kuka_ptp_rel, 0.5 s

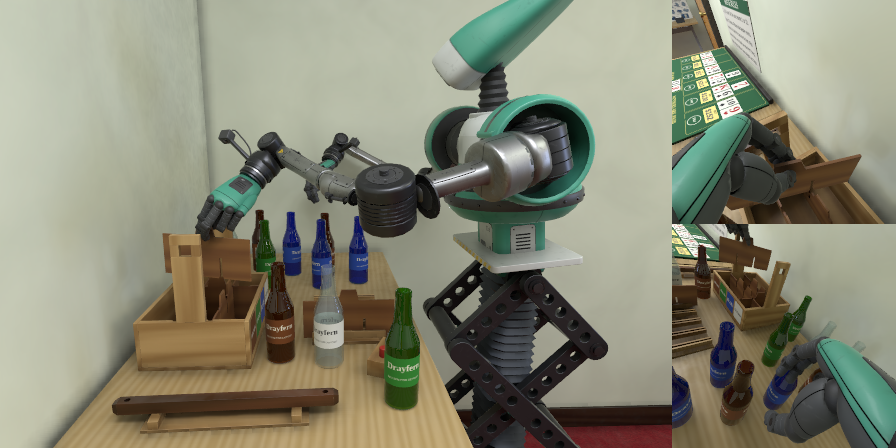R joints 4 57 29 99 98 -91 -28, 410 -411 1016, -8 32 -95, 81 57 12, 42, tips 15 18 124, 24 75 125, 6 75 125, -10 41 66, -22 39 60. L joints 79 20 -68 82 22 -106 131, 649 120 1036, 52 -9 -85, -23 -97 -3, 0, tips 14 -39 124, 23 -52 125, 6 -54 124, -10 -43 56, -22 -42 51. Torso joints 274. Base. Camera 419 985 1238, -4 -98 -21, -100 4 -1

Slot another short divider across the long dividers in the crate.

R: PTP_REL {A1 -0.13, A2 -0.09, A3 0.05, A4 0.11, A5 -0.07, A6 0.03, A7 0.00}
R: GRIP(42.0)
L: PTP_REL {A1 -0.04, A2 -8.52, A3 -2.12, A4 -15.78, A5 -1.92, A6 -2.51, A7 9.39}
L: GRIP(0.3)
